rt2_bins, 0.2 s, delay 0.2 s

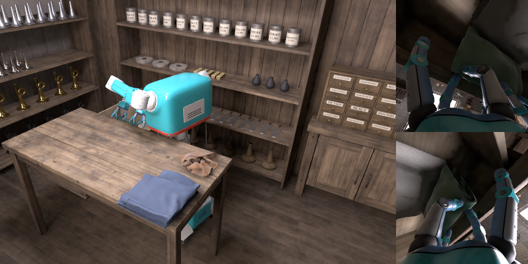R 312 132 767, -14 66 -74, 5 75 66, 3, tips 0 -5 120, 76 0 122, 0 12 123, -76 0 122. L 474 168 770, -14 66 -74, -5 -75 -66, 3, tips 0 9 121, 75 0 122, 0 -8 122, -76 0 122. Base. Camera -1198 1228 1774, 56 -66 -50, -75 -66 3

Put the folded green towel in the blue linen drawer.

0 129 120 122 120 127 128 255 128 128 128 128 128 128 128 128 128 128 128 128 130 119 122 120 127 129 254 128 128 128 128 128 128 128 128 128 128 128 128 128 128 128
